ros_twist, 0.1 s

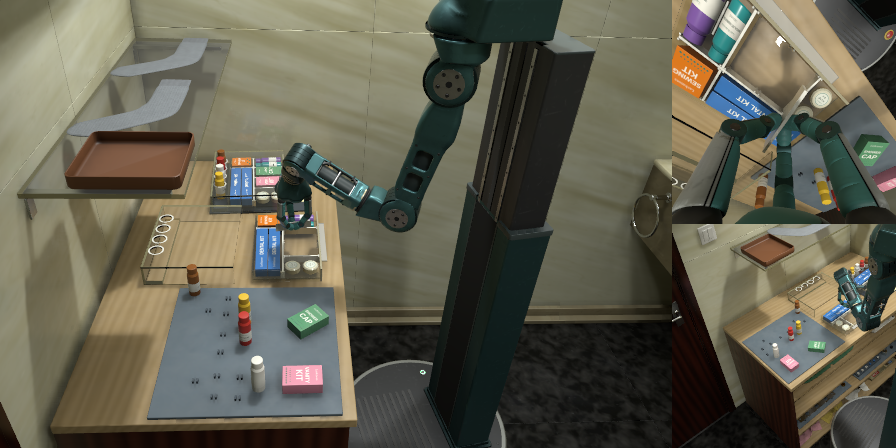R 364 -228 124, 1 1 -100, -4 100 1, 0, tips 0 -12 152, 6 3 151, -6 3 151. Base. Camera 592 1033 1014, -22 -79 -57, -97 24 4

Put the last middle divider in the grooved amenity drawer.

twist: {linear: {x: -0.046, y: -0.069, z: -0.140}, angular: {x: -0.02, y: -0.01, z: -0.46}}
gripper: {position: 0.005}
thumb: {thumb_x: 0.000, thumb_y: 0.000, thumb_z: 0.000}
index: {index_x: 0.000, index_y: 0.000, index_z: 0.000}
middle: {middle_x: 0.000, middle_y: 0.000, middle_z: 0.000}
cmd_vel: {linear: {x: 0.000, y: 0.000}, angular: {z: 0.00}}
